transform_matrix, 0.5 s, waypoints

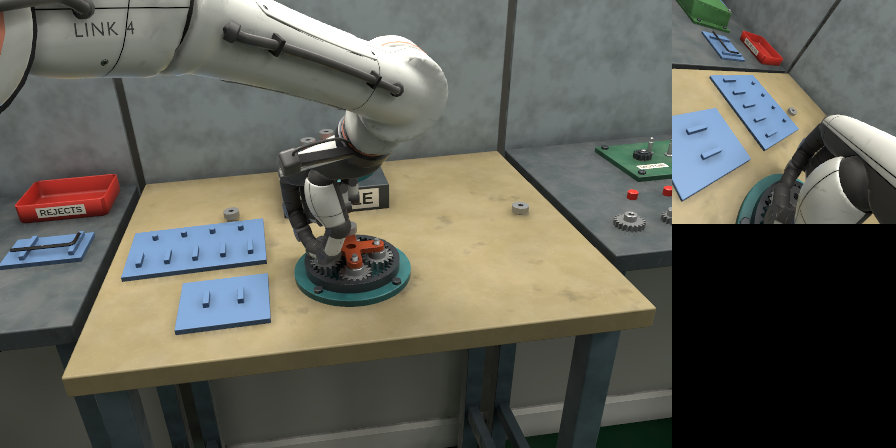R 603 -257 887, 4 3 -100, 86 51 5, 0, tips 30 58 151, 27 74 153, 9 64 89, -15 61 79, -31 60 72. Base. Camera -71 -292 1289, 88 1 -47, -2 -100 -6
matrix: -0.514 0.856 0.044 0.603 0.858 0.513 0.030 -0.257 0.003 0.053 -0.999 0.887; gripper: 0.000; thumb: 0.030 0.058 0.151; index: 0.027 0.074 0.153; middle: 0.009 0.064 0.089; ring: -0.015 0.061 0.079; little: -0.031 0.060 0.072
base: 0.000 0.000 0.000

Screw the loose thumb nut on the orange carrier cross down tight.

matrix: -0.515 0.856 0.043 0.604 0.857 0.514 0.031 -0.265 0.005 0.053 -0.999 0.887; gripper: 0.021; thumb: 0.023 0.036 0.155; index: 0.024 0.097 0.156; middle: 0.009 0.063 0.101; ring: -0.013 0.057 0.093; little: -0.031 0.056 0.084
base: 0.000 0.000 -0.002
